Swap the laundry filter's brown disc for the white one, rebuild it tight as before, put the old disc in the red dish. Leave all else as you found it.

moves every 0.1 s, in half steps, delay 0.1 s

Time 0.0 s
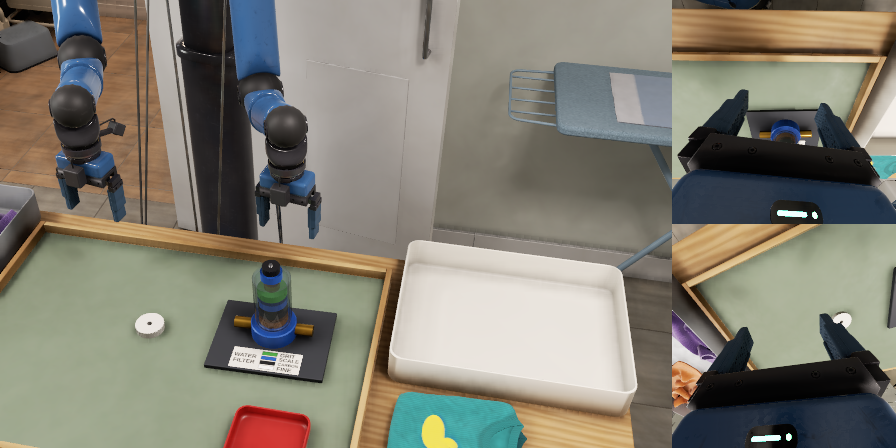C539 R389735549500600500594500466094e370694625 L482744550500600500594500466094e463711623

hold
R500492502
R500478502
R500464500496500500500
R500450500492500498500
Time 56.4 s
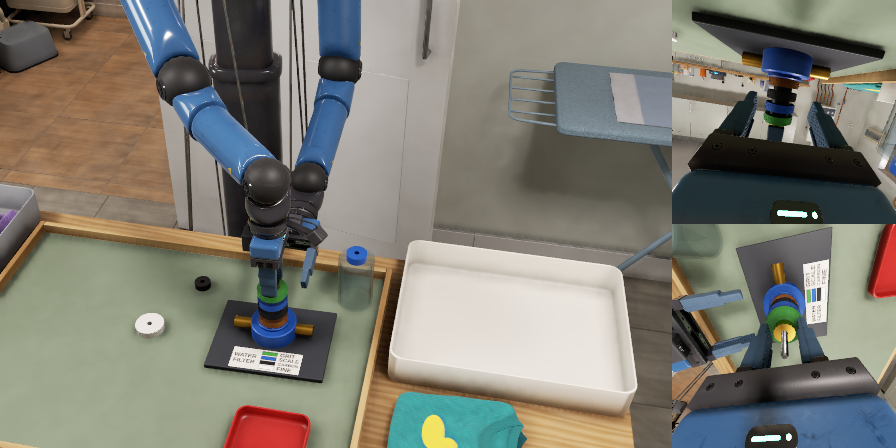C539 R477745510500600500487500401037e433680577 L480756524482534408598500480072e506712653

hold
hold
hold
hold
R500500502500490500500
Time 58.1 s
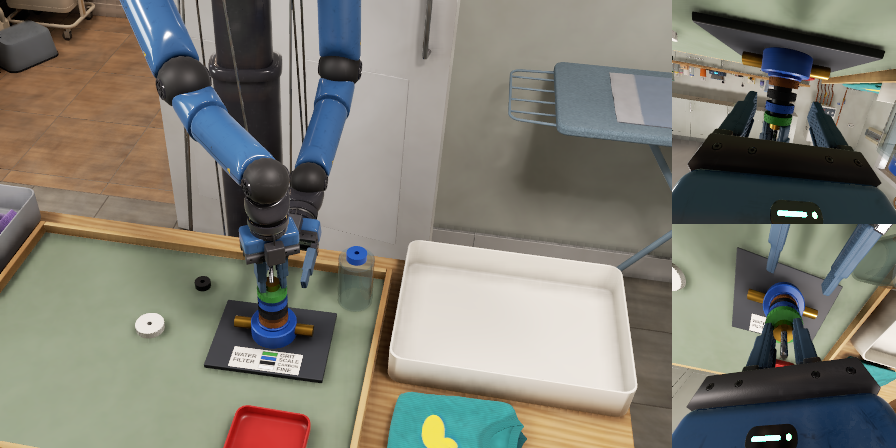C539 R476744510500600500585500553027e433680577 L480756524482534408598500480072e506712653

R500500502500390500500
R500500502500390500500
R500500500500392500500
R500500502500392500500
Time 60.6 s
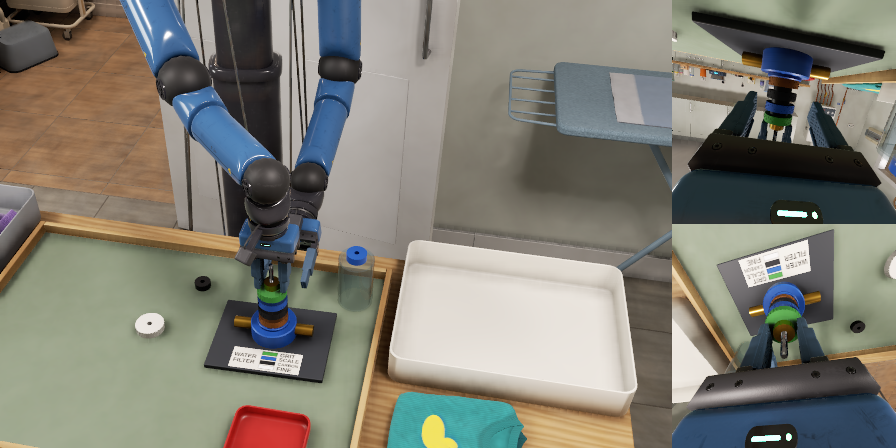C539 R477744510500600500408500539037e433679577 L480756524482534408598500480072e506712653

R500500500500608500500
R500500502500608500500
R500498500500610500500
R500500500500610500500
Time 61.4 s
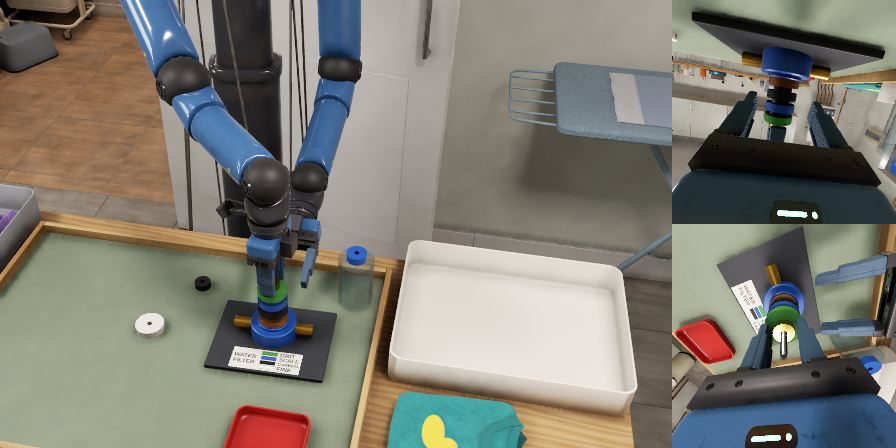C539 R477744510500600500547500588037e433680577 L480756524482534408598500480072e506712653

R500500500500610500500
R500500502500608500500
R500498500500608500500
R500500500500610500500
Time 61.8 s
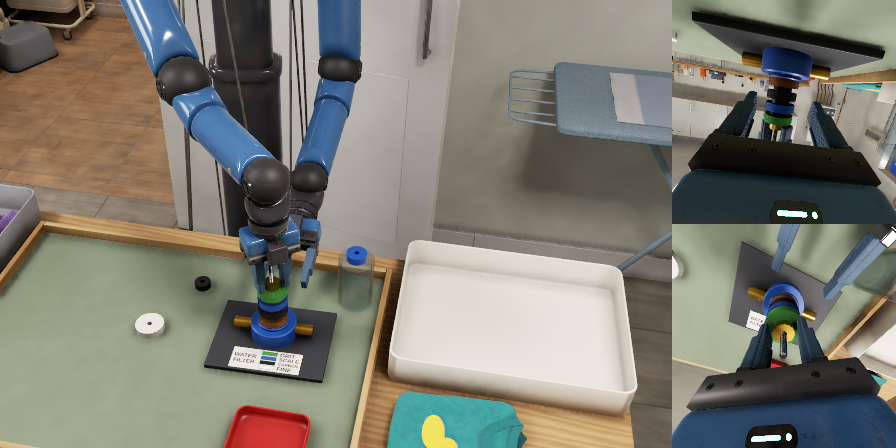C539 R477744510500600500597500524037e433680577 L480756524482534408598500480072e506712653

R498500500500608500500
R498498500500608500500
R500498500500610500500
R500500500500610500500
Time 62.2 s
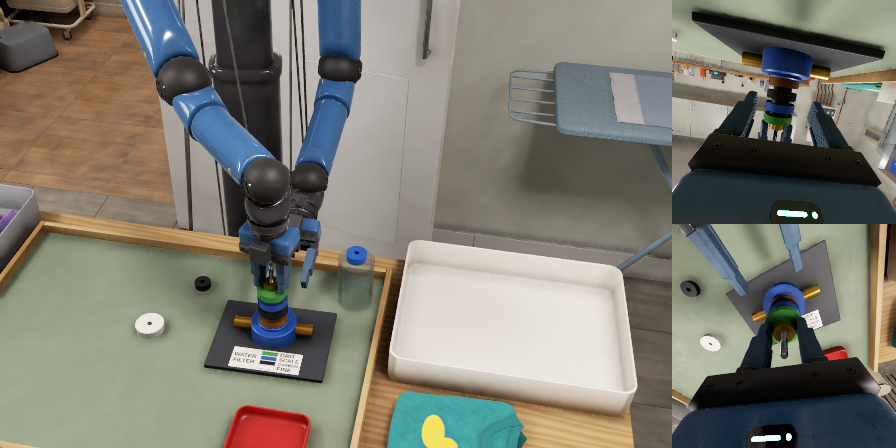C539 R476744510500600500583500444037e433679577 L480756524482534408598500480072e506712653

R500500502500608500500
R500498500500608500500
R500500500498608500500
R500500500498580500500
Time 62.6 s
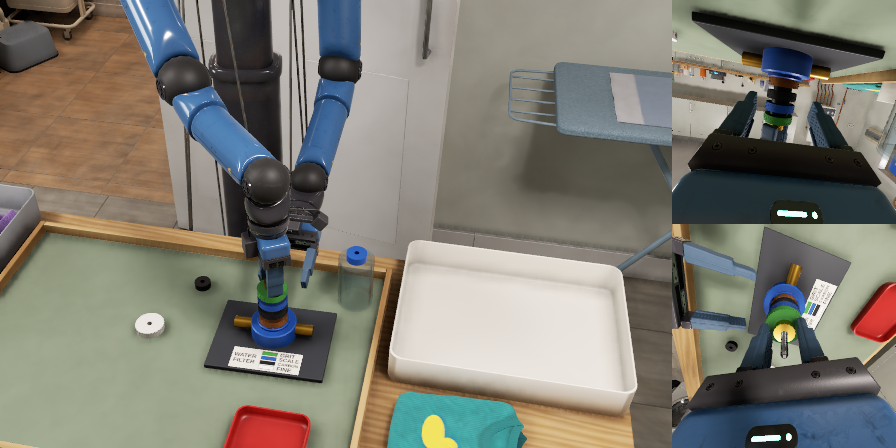C539 R476744510500600500514500401037e433679577 L480756524482534408598500480072e506712653

R500500502500536500500
hold
hold
R500500500500500500463
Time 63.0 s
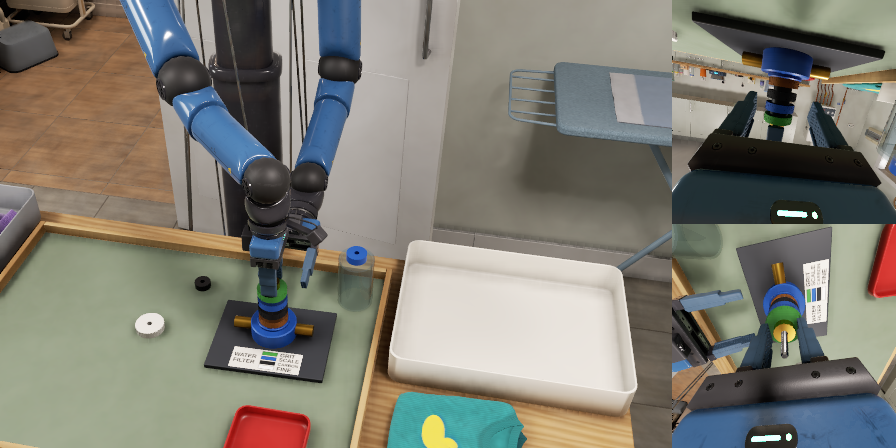C539 R476745510500600500487500401037e433680577 L480756524482534408598500480072e506712653

hold
hold
R500498500
hold
hold
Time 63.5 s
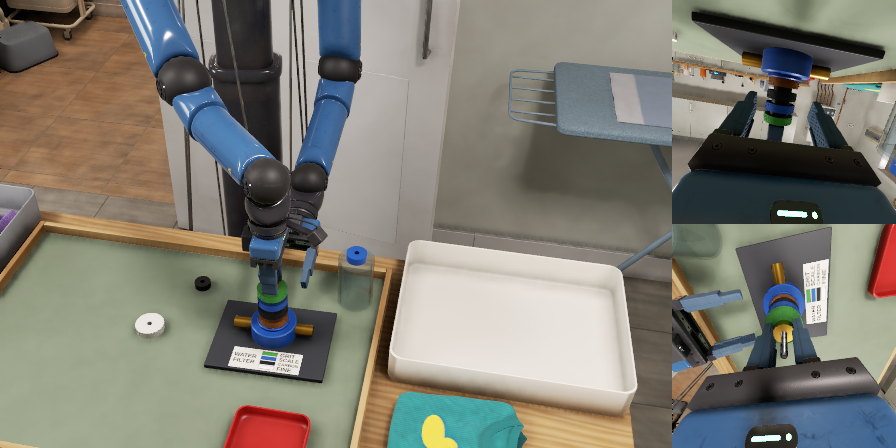C539 R476745510500600500487500401026e433680577 L480756524482534408598500480072e506712653

R500498502500488500500
R500498502500448500500
R500498502500410500500
R500498502500394500500
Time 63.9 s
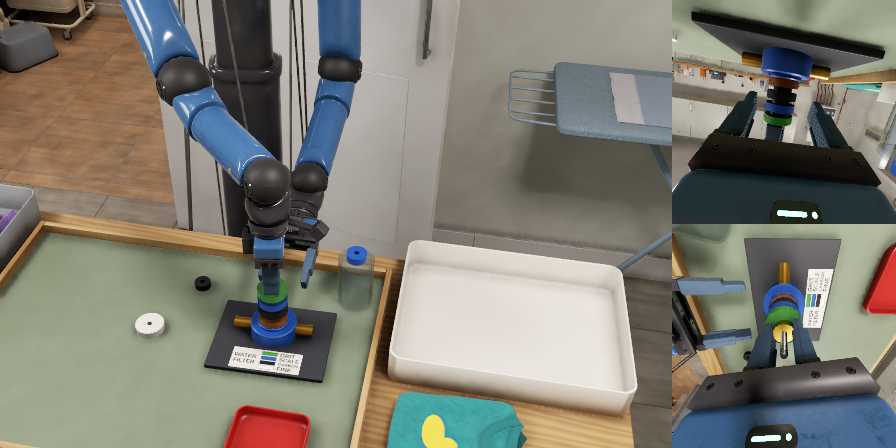C539 R476745510500600500524500403026e433680577 L480756524482534408598500480072e506712653

R500498502500392500500
R500498502500392500500
R500498502500390500500
R500498502502390500500
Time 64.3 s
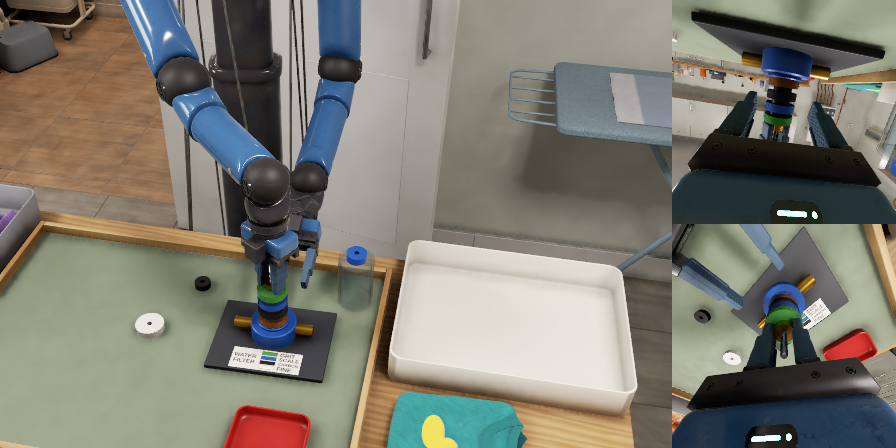C539 R476744510500600500588500453026e433680577 L480756524482534408598500480072e506712653

R500498502502392500500
R500498502500392500500
R500498502500390500500
R500498502500390500500
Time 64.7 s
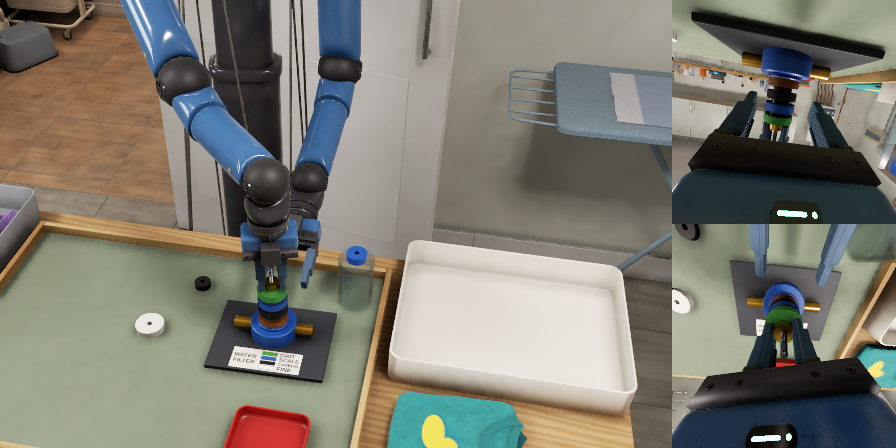C539 R477744510500600500594500534026e433680577 L480756524482534408598500480072e506712653

R500498502500392500500
R500498502500392500500
R500498502500390500500
R500498502500390500500
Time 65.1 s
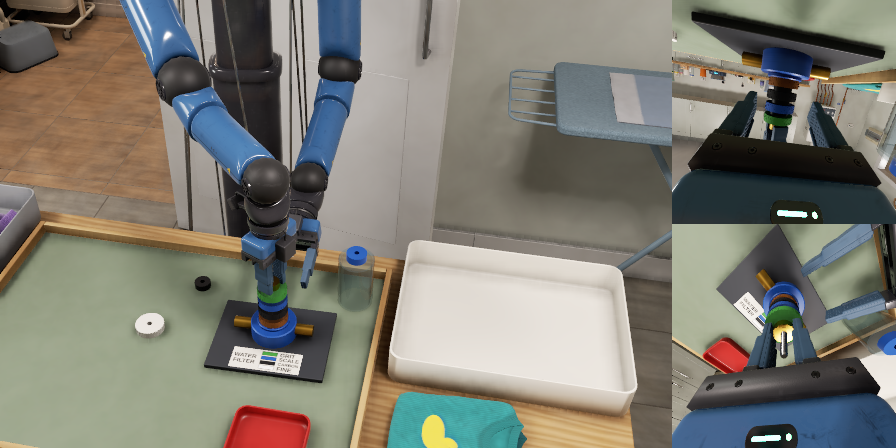C539 R477744510500600500538500592026e433680577 L480756524482534408598500480072e506712653

R500498502500390500500
R500498502500392500500
R500498502500392500500
R500498502500390500500
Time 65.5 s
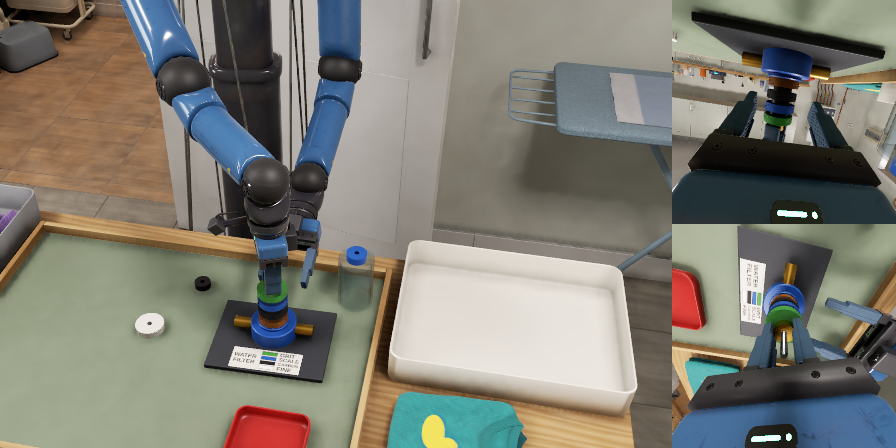C539 R477744510500600500457500590026e433680577 L480756524482534408598500480072e506712653

R500498500500390500500
R500498500500390500500
R500498500500390500500
R500498500500390500500
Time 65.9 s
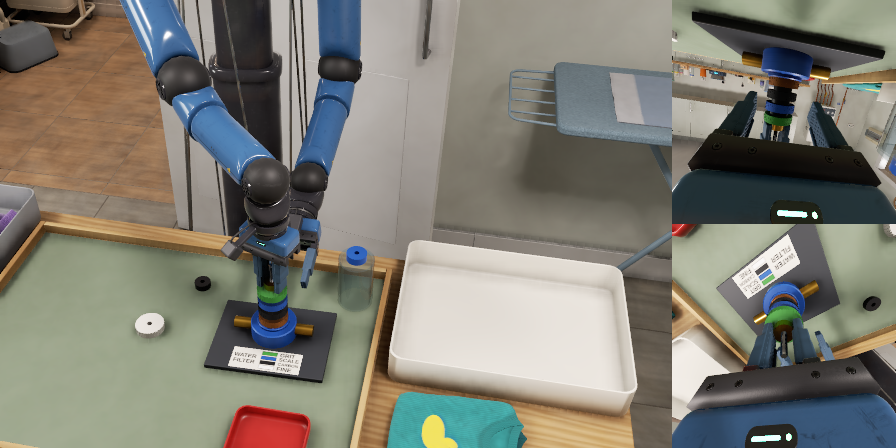C539 R477744510500600500404500528026e433679576 L480756524482534408598500480072e506712653

R500498500500402500500
R500498500500442500500
hold
hold
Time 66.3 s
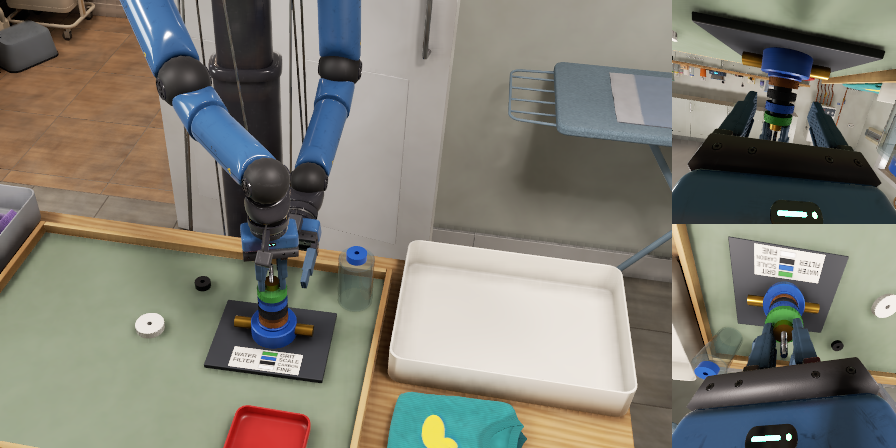C539 R476744510500600500402500482026e433679576 L480756524482534408598500480072e506712653

R500498500500500500511
hold
hold
hold
hold
